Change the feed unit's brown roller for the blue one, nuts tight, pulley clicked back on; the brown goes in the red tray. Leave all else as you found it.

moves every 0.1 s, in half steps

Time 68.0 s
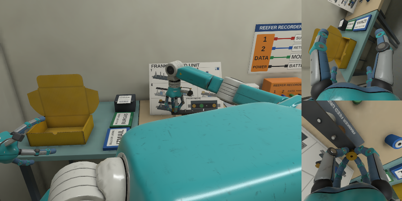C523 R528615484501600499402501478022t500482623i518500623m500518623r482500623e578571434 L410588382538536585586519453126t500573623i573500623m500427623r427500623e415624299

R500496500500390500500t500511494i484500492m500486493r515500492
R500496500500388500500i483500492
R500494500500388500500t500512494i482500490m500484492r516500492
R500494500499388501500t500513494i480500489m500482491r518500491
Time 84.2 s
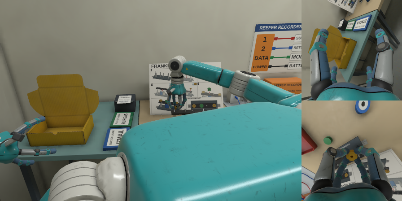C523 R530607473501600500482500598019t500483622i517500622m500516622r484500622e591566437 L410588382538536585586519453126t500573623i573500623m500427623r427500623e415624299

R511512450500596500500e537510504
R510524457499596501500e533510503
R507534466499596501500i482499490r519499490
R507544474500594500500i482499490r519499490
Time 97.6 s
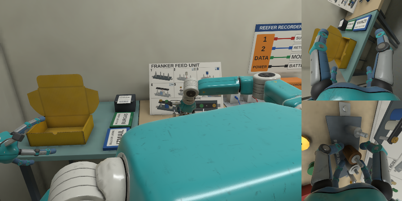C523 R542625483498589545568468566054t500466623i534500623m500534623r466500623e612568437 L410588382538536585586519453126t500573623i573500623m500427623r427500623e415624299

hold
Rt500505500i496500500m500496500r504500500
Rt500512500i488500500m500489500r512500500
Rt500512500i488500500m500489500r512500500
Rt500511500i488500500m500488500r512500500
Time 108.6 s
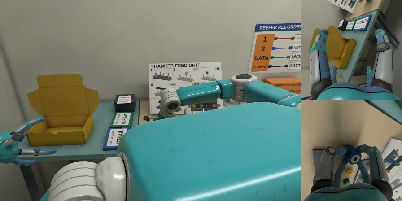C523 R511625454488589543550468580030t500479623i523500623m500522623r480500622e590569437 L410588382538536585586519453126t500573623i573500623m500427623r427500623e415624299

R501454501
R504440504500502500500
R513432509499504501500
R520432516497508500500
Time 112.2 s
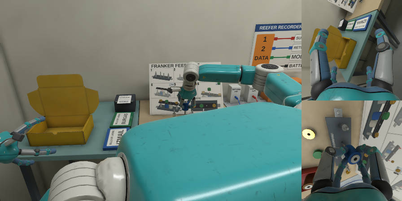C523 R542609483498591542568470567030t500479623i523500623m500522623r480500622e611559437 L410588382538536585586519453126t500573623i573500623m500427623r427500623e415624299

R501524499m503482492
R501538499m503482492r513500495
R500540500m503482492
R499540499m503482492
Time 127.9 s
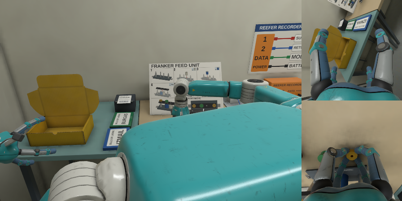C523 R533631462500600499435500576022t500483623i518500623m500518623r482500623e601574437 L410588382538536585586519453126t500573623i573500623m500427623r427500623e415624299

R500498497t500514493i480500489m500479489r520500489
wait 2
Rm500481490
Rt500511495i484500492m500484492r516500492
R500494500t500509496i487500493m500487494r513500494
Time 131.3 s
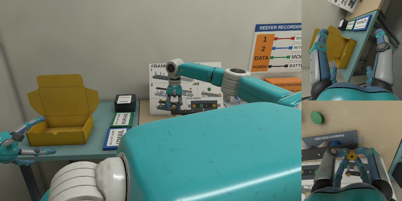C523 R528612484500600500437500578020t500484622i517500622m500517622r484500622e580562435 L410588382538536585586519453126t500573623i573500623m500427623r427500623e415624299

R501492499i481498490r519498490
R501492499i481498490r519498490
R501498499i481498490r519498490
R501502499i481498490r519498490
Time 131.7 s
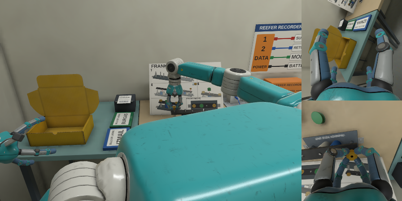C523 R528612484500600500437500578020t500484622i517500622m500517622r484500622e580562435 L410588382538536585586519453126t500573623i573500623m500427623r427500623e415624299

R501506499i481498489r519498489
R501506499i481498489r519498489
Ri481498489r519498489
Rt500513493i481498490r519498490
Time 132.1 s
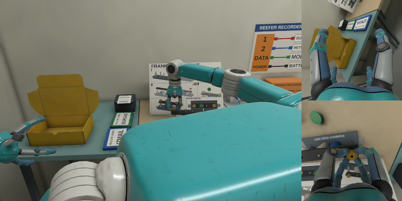C523 R528614484500600500437500578020t500484622i517500622m500517622r484500622e581563435 L410588382538536585586519453126t500573623i573500623m500427623r427500623e415624299

Ri481498490r519498490
Ri481498490r519498490
Ri482498490m500482491r518498490
R501500499t500512494i483498491m500483492r517498491
R501504499500508500500t500511494i483498491m500484492r516498491
R501502499500546500500i484498492r516498492
R500498500500588500500t500511495i484498492m500485493r515498492
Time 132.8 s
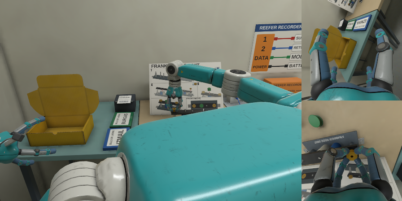C523 R528614484500600500449501586020t500484622i517500622m500517623r484500622e581563435 L410588382538536585586519453126t500573623i573500623m500427623r427500623e415624299

R500498500500608500500i485498492r515498492
R500498500501610501500i485497492r515497492
R501498499501610501500i485497492m500486493r515497492
R503498500500612500500i485497493r515497493
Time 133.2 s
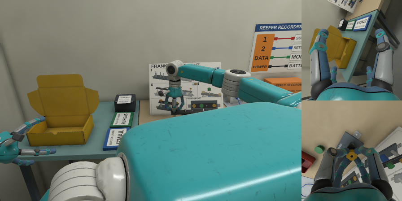C523 R528614484500600500527500596020t500484623i517500622m500517623r483500622e581563435 L410588382538536585586519453126t500573623i573500623m500427623r427500623e415624299

R501498501499612501500t500509495i487497494m500489495r512497494e496510499
R501498501500612500500i487497494m500488495r513497494
R503498500500612500500t500511494i485497492m500486493r515497492
R501498499500612500500i485497493r515497493
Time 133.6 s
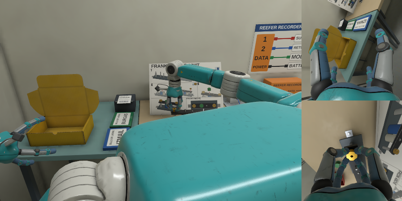C523 R528614484500600499584500554020t500483622i517500622m500517623r483500622e580564435 L410588382538536585586519453126t500573623i573500623m500427623r427500623e415624299

R503498500501612501500t500511495i485497493r515497493
R503498500501610501500t500509496i488497494m500489495r512497494
R501498499500610500500t500508496i489497495m500491496r511497495
R501498499500612500500t500510495i488497494m500490495r513497493
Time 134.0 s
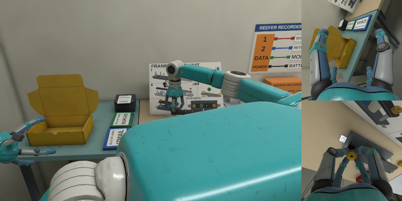C523 R528614484500600500597500474020t500483623i517500622m500517622r483500622e581565435 L410588382538536585586519453126t500573623i573500623m500427623r427500623e415624299

R501498499500612500500t500511495i486497494m500488495r514497493
R501498499500612500500t500510495i488497494m500489495r513497493
R501498499500610500500i486497493m500488494r514497493
R501498499500610500500t500511495i485497493m500487494r515497493
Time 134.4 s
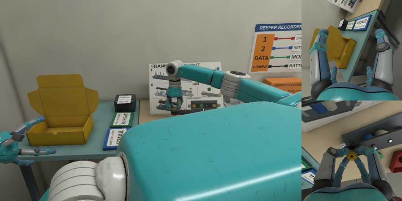C523 R528614484500600500536499407020t500483622i517500622m500517623r483500622e580565435 L410588382538536585586519453126t500573623i573500623m500427623r427500623e415624299

R501498499500612500500t500509496i488497494m500489496r513497494
R501498499500612500500i489497495m500491497r511497495
R501498499500610500500t500508496i490497495m500492497r510497495
R501498499500610500500i490497495r510497495
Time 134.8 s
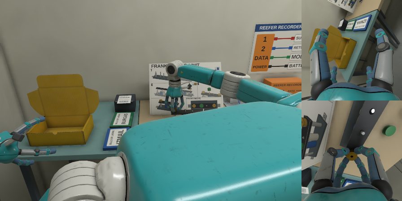C523 R528614484500600499455499410021t500484622i517500622m500518623r483500622e580565435 L410588382538536585586519453126t500573623i573500623m500427623r427500623e415624299

R501498499500612500500i490497495r511497495
R501498499500612500500i490497495r511497495
R501498499500612500500i490497495r511497495e501512499
R501498499500612500500i490497495r510497495
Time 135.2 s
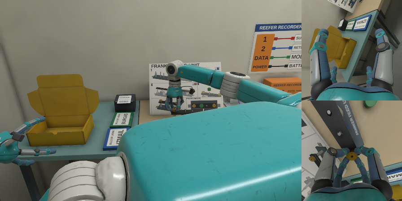C523 R528614484500600499404500473021t500484622i517500622m500518623r483500622e580566435 L410588382538536585586519453126t500573623i573500623m500427623r427500623e415624299

R501498499500610500500i490497495r511497495
R501498499501604499500t500506497i491498496m500493497r509498496
R501498499501568499500t500502499i497499499m500497499r503499499
R501498499500528500500t500499500i501500500m500501500r499500500
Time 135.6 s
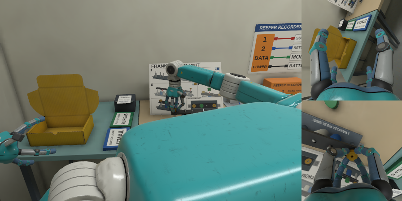C523 R528614484501600499408501538021t500483622i517500622m500518623r483500622e580567435 L410588382538536585586519453126t500573623i573500623m500427623r427500623e415624299

Rt500498500i502500500m500502500r498500500
Rt500497500i503500500m500503500r497500500
Rt500496500i504500500m500504500r496500500
hold
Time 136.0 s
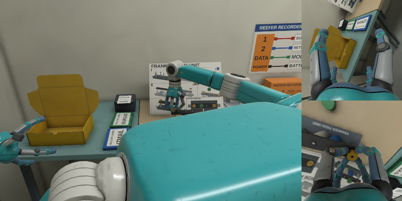C523 R528615484500600499410501544027t500480623i521500622m500521623r480500622e580567435 L410588382538536585586519453126t500573623i573500623m500427623r427500623e415624299

Rt500497500m500503500r497500500
R499496499501492501500t500498500
R499496499500454500500i501500501r498500501
R501496499500412500500t500498501
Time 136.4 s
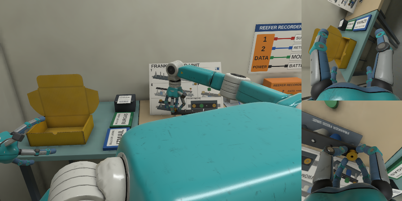C523 R528615484500600499405500530033t500477623i523500623m500524623r477500623e580567435 L410588382538536585586519453126t500573623i573500623m500427623r427500623e415624299

R499496499500392500500
R500498500500390500500i501500500
R499498499500388500500
R501496499500388500500
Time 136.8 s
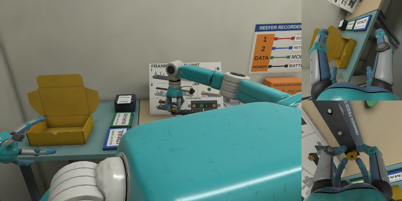C523 R528615484500600499413500451035t500476623i524500623m500524623r476500623e580566435 L410588382538536585586519453126t500573623i573500623m500427623r427500623e415624299

R501496499500388500500
R501496499500390500500
R501498499500390500500
R501498499500388500500
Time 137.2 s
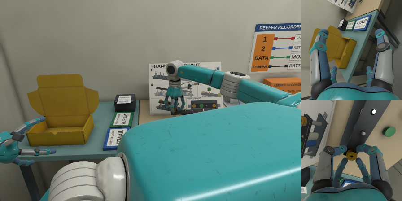C523 R528615484500600499477499403035t500476624i524500623m500524623r476500623e580565435 L410588382538536585586519453126t500573623i573500623m500427623r427500623e415624299

R500496500500388500500
R499496499500388500500
R500496497500388500500
R501496499500388500500
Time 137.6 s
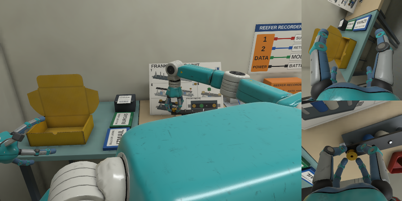C523 R528615484500600499557499418035t500476624i524500623m500524623r476500623e580564435 L410588382538536585586519453126t500573623i573500623m500427623r427500623e415624299

R500496500501388501500
R499498499500390500500
R501498499500390500500
R500496497500388500500
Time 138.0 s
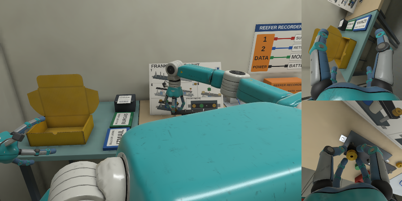C523 R528614484500600499599500487035t500476624i524500623m500524623r476500623e580564435 L410588382538536585586519453126t500573623i573500623m500427623r427500623e415624299

R501496499500388500500
R500498500500388500500
R500498500500388500500
R500496497500388500500
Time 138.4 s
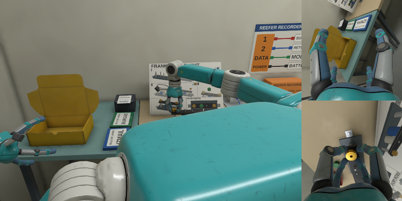C523 R528615484500600499576500565035t500476624i524500623m500524623r476500623e580564435 L410588382538536585586519453126t500573623i573500623m500427623r427500623e415624299

R500496497500390500500
R501498499500390500500
R500498500500388500500
R500496500501388499500t500505500i495500500m500496500r505500500
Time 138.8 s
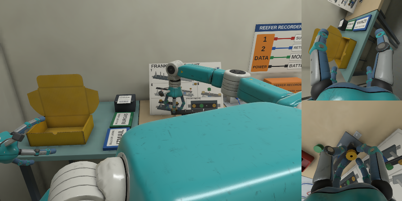C523 R528615484500600499502501600035t500476624i524500623m500524623r476500623e580563435 L410588382538536585586519453126t500573623i573500623m500427623r427500623e415624299

R500496497501388499500t500506500m500495500
R501496499500396500500t500506500i495500500m500495500r506500500
R501496499500438500500t500506500i494500500m500495500r506500500
R500496500500488500500t500501500i495500500m500495500
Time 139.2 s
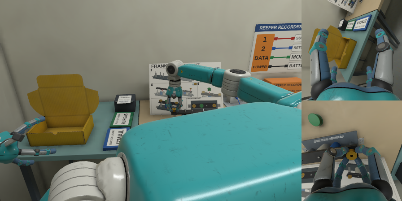C523 R528614484500600500439500579025t500481624i520500624m500519623r481500624e581563435 L410588382538536585586519453126t500573623i573500623m500427623r427500623e415624299

R500498500500544500500t500505497i494500497m500494497r506500497
R499498499500588500500t500510494i488500493m500489494r512500493
R500498497500608500500e501510499
R500496497500610500500t500510496i489500495
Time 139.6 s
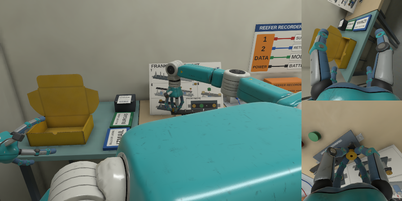C523 R528615484500600499488501599022t500482623i518500623m500517622r482500623e580564435 L410588382538536585586519453126t500573623i573500623m500427623r427500623e415624299

R499496499500610500500i490500496m500491496
R499496499501610501500r511500495
R499496499501612501500i489500495m500490495r513500494
R500496500501612501500t500510495i488500494m500488494r515500493
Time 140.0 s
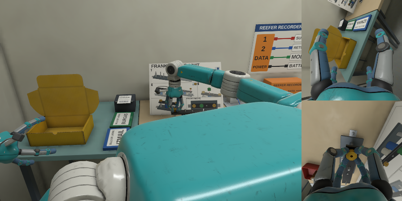C523 R528615484500600499565500576022t500482623i518500623m500518623r482500623e580564435 L410588382538536585586519453126t500573623i573500623m500427623r427500623e415624299

R499496499501610501500t500511494i486500493m500486493r516500492
R499496499501610501500t500512494m500485493r517500492
R500496500500610500500
R500496500500610500500
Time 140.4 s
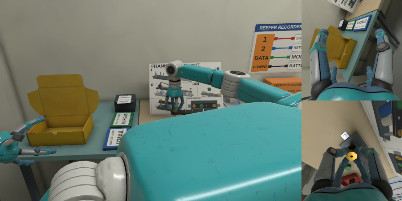C523 R528615484501600499600499504021t500483623i517500622m500517622r483500623e580564435 L410588382538536585586519453126t500573623i573500623m500427623r427500623e415624299

R500496500501612501500i486500493
R500496500501612501500
R500496500501610501500
R500496500500610500500
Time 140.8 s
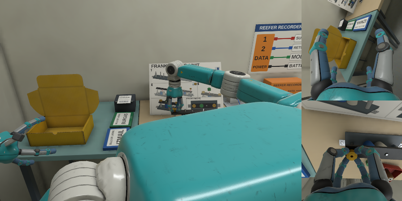C523 R528615484500600499571499429021t500483623i517500622m500517622r483500623e580564435 L410588382538536585586519453126t500573623i573500623m500427623r427500623e415624299

R500496500500612500500
R500496500501612501500
R500496500501610501500
R500496500500610500500e497508497
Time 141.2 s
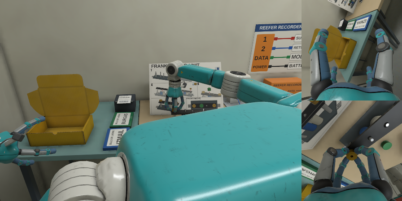C523 R528615484500600499495499400021t500483623i518500622m500517622r483500623e580565435 L410588382538536585586519453126t500573623i573500623m500427623r427500623e415624299

R500496500500610500500
R500496500500610500500
R500496500500612500500
R500496500500612500500
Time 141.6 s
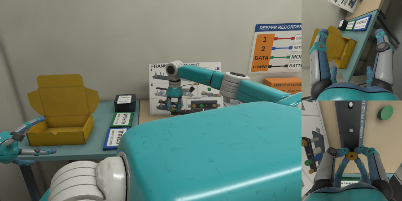C523 R528615484500600499423499436021t500483623i518500623m500517622r483500623e580566435 L410588382538536585586519453126t500573623i573500623m500427623r427500623e415624299

R501496499500610500500
R501496499501610499500
R501496499501610499500t500509496i487500494m499488494r513500494
R501496499501604501500t500506498i492500497m500493497r508500497
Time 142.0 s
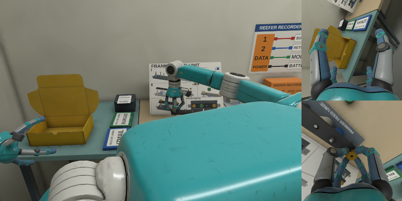C523 R528615484501600500401501513021t500482623i518500623m500517622r483500623e580566435 L410588382538536585586519453126t500573623i573500623m500427623r427500623e415624299

R501496499501568501500t500502499i497500499m500497499r503500499
R500496500500528500500t500499500i501500500m500501500r499500500
Rt500498500i502500500m500502500r498500500
Rt500498500i503500500m500503500r497500500
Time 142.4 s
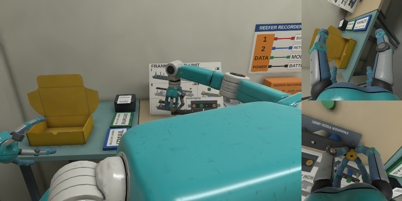C523 R528614484500600500410501543025t500480624i520500623m500519623r481500623e580566435 L410588382538536585586519453126t500573623i573500623m500427623r427500623e415624299

Rt500497499i504500499m500504499r496500499
R500498497m500503500
Ri502500500m500503500r497500500
Rt500498500
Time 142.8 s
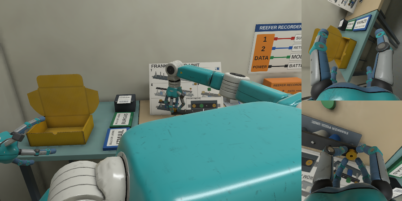C523 R528615484500600500410500543031t500477623i523500622m500522622r478500623e580566435 L410588382538536585586519453126t500573623i573500623m500427623r427500623e415624299

R501496499500494500500i501500501
R501496499500456500500r499500500
R501496499500418500500r499500500
R501498499500400500500
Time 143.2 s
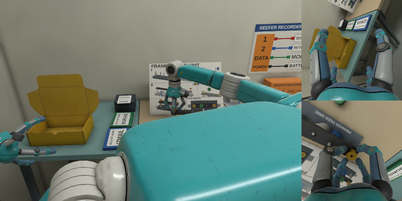C523 R528614484500600500401500513034t500476623i524500623m500523623r477500623e580566435 L410588382538536585586519453126t500573623i573500623m500427623r427500623e415624299

R500498500500396500500
R500496500500396500500
R500496497500396500500m500501500
R501498499500396500500
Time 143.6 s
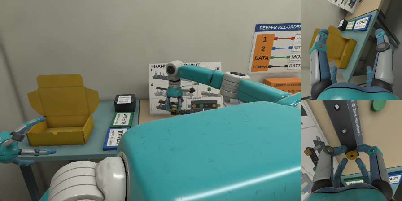C523 R528615484500600499421500439034t500476623i524500623m500523623r476500623e580565435 L410588382538536585586519453126t500573623i573500623m500427623r427500623e415624299

R501498499500396500500
R501496499501396499500
R501496499501396499500
R499496499500396500500
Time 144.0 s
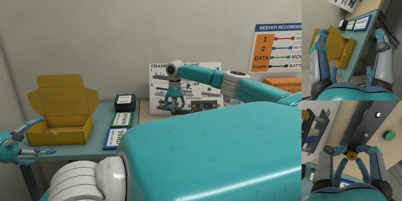C523 R528615484500600500486500401035t500476623i524500623m500524623r476500623e580565435 L410588382538536585586519453126t500573623i573500623m500427623r427500623e415624299

R499498499500394500500
R501498499500394500500
R501496499500396500500
R500496500500396500500
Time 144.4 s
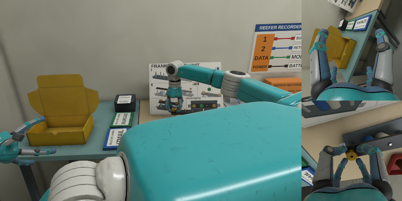C523 R528615484500600499560499420035t500476623i524500623m500524623r476500623e580564435 L410588382538536585586519453126t500573623i573500623m500427623r427500623e415624299

R499496499500396500500
R501496499500396500500
R501498499500396500500
R501498499500396500500e500508500
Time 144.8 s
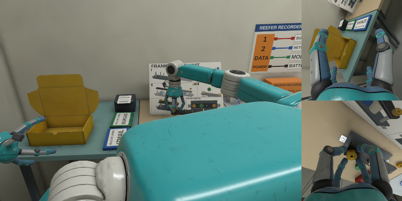C523 R528615484500600499599500486035t500476623i524500623m500524623r476500623e580564435 L410588382538536585586519453126t500573623i573500623m500427623r427500623e415624299

R500498497500396500500
R501498499500396500500
R501496501501396499500
R500496500501396499500
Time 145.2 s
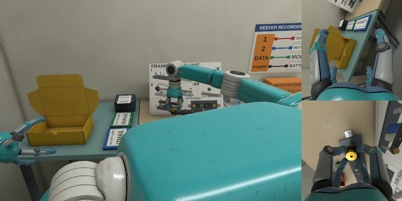C523 R528615484500600499586500552035t500476623i524500623m500524623r476500623e580564435 L410588382538536585586519453126t500573623i573500623m500427623r427500623e415624299

R500496497500396500500
R501496499500396500500
R501498499500396500500t500504500i496500500m500497500r504500500
R500498497499396499500i495500500m500490500r505500500
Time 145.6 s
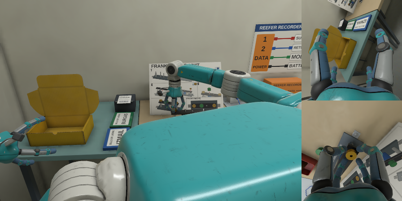C523 R528615484500600500515500599034t500476623i524500623m500524623r477500623e581564435 L410588382538536585586519453126t500573623i573500623m500427623r427500623e415624299

R500498497499402499500t500504500i495500500
R500496497500440500500t500504500i495500500m500496500r505500500
R501496499500490500500t500504500i495500500m500501500r505500500
R501498499500546500500t500501500i498500499m500497499r502500499
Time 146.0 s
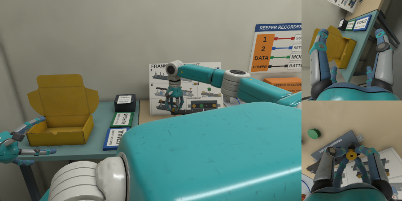C523 R528615484500600499472501596025t500480623i519500624m500519623r481500624e580563435 L410588382538536585586519453126t500573623i573500623m500427623r427500623e415624299

R499498499500590500500t500504498i492500496m500490496r507500497
R500498500501608501500t500508496i486500493m500483493r513500493
R501496499501610501500t500511494i485500492m500483491r516500491
R500496497500612500500t500508496i489500495m500487494r513500494
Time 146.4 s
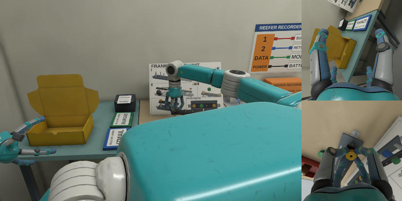C523 R528615484500600500544500590020t500482623i516500622m500516623r483500622e580564435 L410588382538536585586519453126t500573623i573500623m500427623r427500623e415624299

R500496497500612500500t500508496r513500494
R500496497501612501500i489500494m500486493
R499496499501612501500t500509496i487500494m500484492r515500493
R499496499500612500500
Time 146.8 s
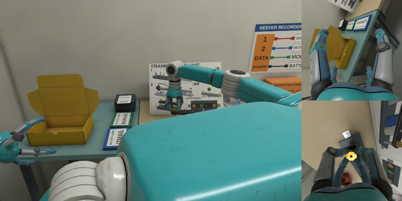C523 R528615484501600500596500528020t500482622i516500622m500516623r483500622e580564435 L410588382538536585586519453126t500573623i573500623m500427623r427500623e415624299

R499496499500610500500e497508497
R499496499501610501500
R499496499501612501500
R497496500501612501500
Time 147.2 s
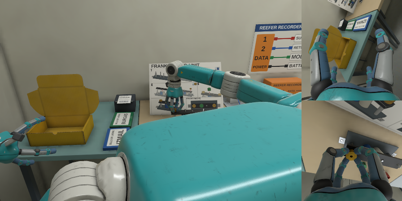C523 R528615484501600499590499457020t500482622i516500622m500516623r483500622e580565435 L410588382538536585586519453126t500573623i573500623m500427623r427500623e415624299

R497496500501612501500
R497496500501612501500
R497496500501612501500
R499496501500612500500
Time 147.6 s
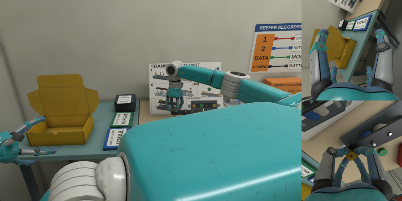C523 R528615484500600499518499402020t500483622i516500622m500516623r483500622e580565435 L410588382538536585586519453126t500573623i573500623m500427623r427500623e415624299

R499496501500612500500
R499496501501612501500
R500496500501612501500
R500496500501612501500
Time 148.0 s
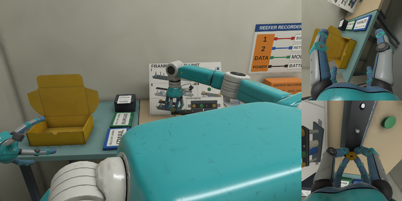C523 R528615484500600499439499421020t500482622i516500623m500516623r483500622e580565435 L410588382538536585586519453126t500573623i573500623m500427623r427500623e415624299

R501496501500612500500
R501496501500612500500
R501496501501612499500
R501496501500612500500e496508499
